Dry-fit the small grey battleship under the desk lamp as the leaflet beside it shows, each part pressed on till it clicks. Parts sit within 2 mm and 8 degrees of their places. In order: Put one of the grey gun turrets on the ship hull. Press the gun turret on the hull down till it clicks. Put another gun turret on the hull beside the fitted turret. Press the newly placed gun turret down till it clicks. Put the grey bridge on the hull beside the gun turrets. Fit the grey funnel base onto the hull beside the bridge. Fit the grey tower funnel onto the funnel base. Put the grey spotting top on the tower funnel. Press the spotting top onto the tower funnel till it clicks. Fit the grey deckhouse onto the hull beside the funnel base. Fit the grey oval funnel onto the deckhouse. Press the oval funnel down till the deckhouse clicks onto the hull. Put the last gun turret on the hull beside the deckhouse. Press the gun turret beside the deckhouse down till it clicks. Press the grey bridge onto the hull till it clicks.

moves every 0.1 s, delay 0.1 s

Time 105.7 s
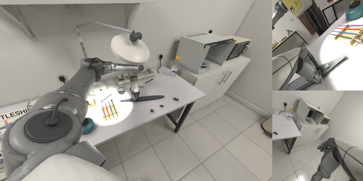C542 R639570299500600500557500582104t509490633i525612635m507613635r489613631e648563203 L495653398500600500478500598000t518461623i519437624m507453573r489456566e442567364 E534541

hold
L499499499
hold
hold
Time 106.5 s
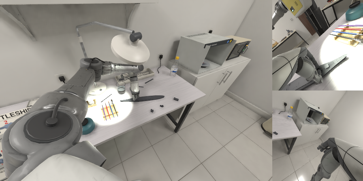C542 R639570299500600500557500582104t509490633i525612635m507613635r489613631e648563203 L495653398500600500478500598000t518461623i519437624m507453573r489456566e442567364 E534541

Lt500502500i500499500
Lt499504500i499497500m500500502r500500502
Lt499505500i499495500m500500504r500501504
Li499496500m500500505r500501504
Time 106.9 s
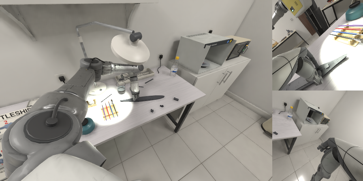C542 R639570299500600500557500582104t509490633i525612635m507613635r489613631e648563203 L495653398500600500478500598004t517464623i519435624m507453574r489456567e442567364 E534541

Lt500502499m500501504r500501503
Lm499500502r500500502
Lm499500502
L500496499
L500494499m500500501
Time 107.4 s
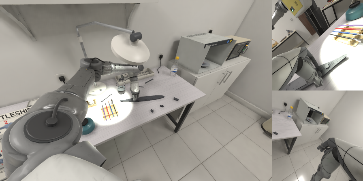C542 R639570299500600500557500582104t509490633i525612635m507613635r489613631e648563203 L495653398500600500478500598008t517466622i518432624m506453579r489457571e442567364 E534541

L499492499
L499492499
L500494499
hold
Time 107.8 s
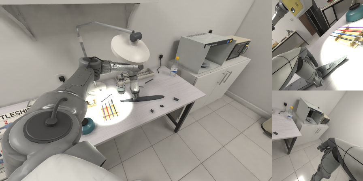C542 R639570299500600500557500582104t509490633i525612635m507613635r489613631e648563203 L494651398500600500478500598008t517466622i518431624m507453580r489456571e441565364 E534541

hold
hold
L502500499500501500500t500498501i500504500
L503501499500503500500t501496501i501505500
L503501499t501495500i501506500
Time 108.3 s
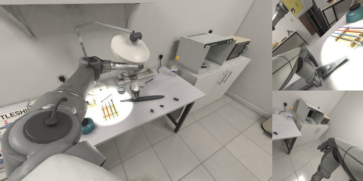C542 R639570299500600500557500582104t509490633i525612635m507613635r489613631e648563203 L495651398500600500479500598007t517466622i518432624m507453580r489456571e441565364 E534541

Lt501494500i501506500
L499501499t501494500i500506500
L499502499t501495500i500506500
L499503499t501494500i501506500
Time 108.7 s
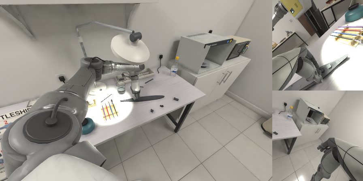C542 R639570299500600500557500582104t509490633i525612635m507613635r489613631e648563203 L496651398500600500481500598000t518459623i519439624m507453580r489456571e443566364 E534541

L499503499t501497499i501504498m500500499
L500503499t501496499i501504498m500500497r500500497
L500502499t500496499i500504498
Lt500496499m500500497r500500497
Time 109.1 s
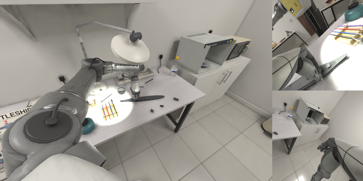C542 R639570299500600500557500582104t509490633i525612635m507613635r489613631e648563203 L496653398500600500481500598000t519456622i520443624m507453579r489456570e443567364 E534541

L499501499m500500497r500499497
hold
Lm500500498
hold
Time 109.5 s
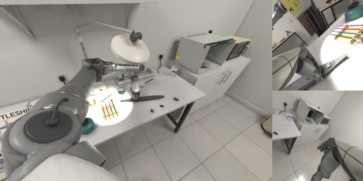C542 R639570299500600500557500582104t509490633i525612635m507613635r489613631e648563204 L496653398500600500481500598000t519456623i519443624m507453575r489456566e443567365 E534541

Li501503499
hold
L499498499t501497499i501502499
L499496499
L499493499
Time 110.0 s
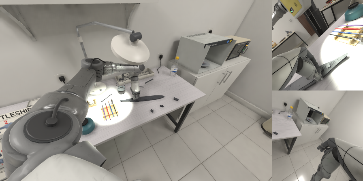C542 R639570299500600500557500582104t509490633i525612635m507613635r489613631e648563203 L496653398500600500481500598000t519456623i520443624m507453574r489455566e443567364 E534541

L499491499500499500500
L498488498500495500500
L495484497500490500500t500498498e487487499
L492479497500483499500
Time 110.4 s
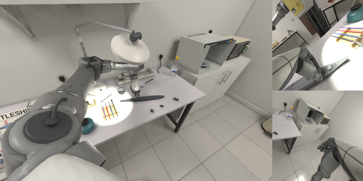C542 R639570299500600500557500582104t509490633i525612635m507613635r489613631e648563203 L495649398500600500476500597000t519455623i520443624m507453574r489455566e441565364 E534541

L490476498500477499500
L489475499500474500500
L490476499500473500500
L492480498500477499500e474483492
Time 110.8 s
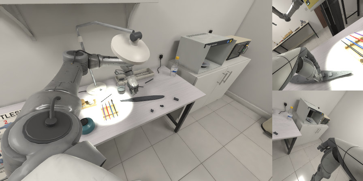C542 R639569299500600500557500582104t509490633i525612635m507613635r489613631e648563203 L491637397499600500440499580000t519456622i520443624m507453574r489455566e424555361 E534541

L494484497500482499500e481486494
L496489497500487500500e487492495
L498494497500491500500e492495496
L499497498
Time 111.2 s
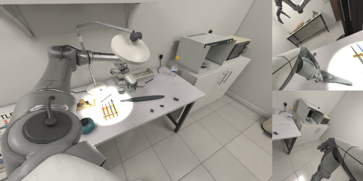C542 R639569299500600500557500582104t509490633i525612635m507613635r489613631e648563204 L489633397499600500425499567000t519456622i520443624m507453574r489455566e418550359 E534541

Li500502499
hold
hold
B497501500
B490506501
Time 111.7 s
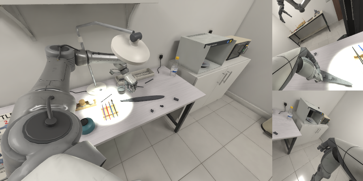C542 R639570299500600500557500582104t509490633i525612635m507613635r489613631e647563203 L489633396500600500424500565000t519456622i520443624m507453574r489455566e416550358 E534541

B480512501
B469517501
B459522502
B452527503
